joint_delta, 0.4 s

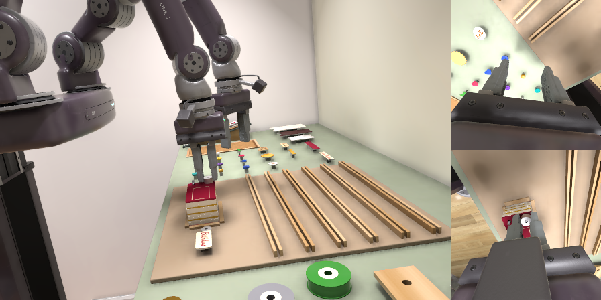R joints -9 11 60 92 -1 17 -76, 364 -144 79, 1 0 -100, 100 -7 1, 18. L joints -23 54 -9 109 0 26 151, 446 30 105, 0 0 -100, -78 -62 0, 57. Torso joints 752. Base. Camera 369 -836 292, 5 97 -23, 99 -9 -12

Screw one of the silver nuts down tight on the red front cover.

R498503498501494497999483 B500500500
